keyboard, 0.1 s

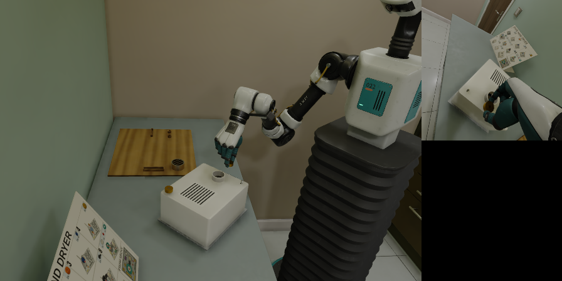R 111 591 936, 0 100 1, -50 0 -87, 10, tips 16 29 124, 16 62 125, 7 45 63, -10 43 56, -22 42 51. Base. Camera 761, 4 48 88, 100 -8 0

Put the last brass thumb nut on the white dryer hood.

> d9 r2 s11 q2 x10
